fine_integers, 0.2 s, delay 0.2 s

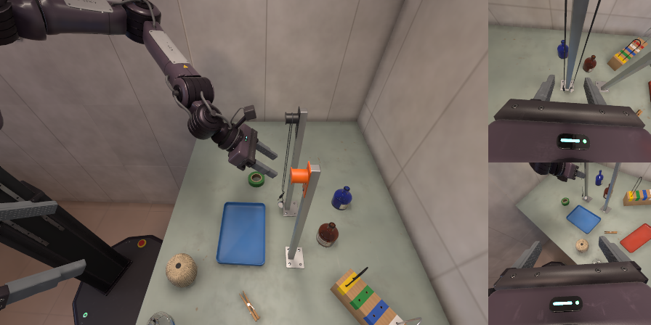R 412 2 1167, 19 72 -67, 93 -36 -12, 110. L 603 381 1019, 72 25 -64, 33 -94 0, 56. Camera 727 0 1455, -33 60 -73, 90 43 -5
41237,238,116691,-20668,-13358,-8081,11000,60313,38144,101861,-26907,-4572,-12532,5566

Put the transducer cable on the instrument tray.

41266,242,116683,-20656,-13358,-8095,11000,63142,38988,100473,-26901,-4574,-12545,5566
